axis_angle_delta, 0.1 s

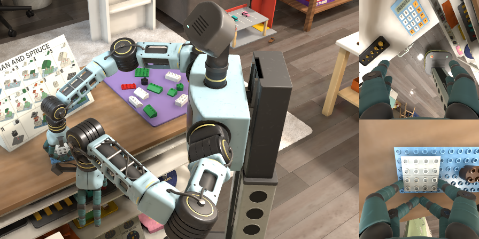R 563 -116 25, 0 -4 -100, -94 -35 2, 60, tips 18 -35 130, 19 41 131, -19 7 126, -19 -6 126. L 369 324 287, 0 0 -100, 0 -100 0, 112, tips 19 66 131, 19 -66 131, -19 -66 131, -19 66 131. Base. Camera 178 1147 1231, -2 -78 -63, -100 -1 3

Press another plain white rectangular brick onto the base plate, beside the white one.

right position: 0.0 0.0 0.0; gripper: 7.0; thumb: 0.0 -0.9 0.1; index: 0.0 0.8 0.0; middle: 0.0 1.6 0.2; ring: 0.0 -1.6 0.2
left position: 0.0 0.0 0.0; rotation: 0.79 -0.61 0.04 0.1
base: 0.0 0.0 0.0
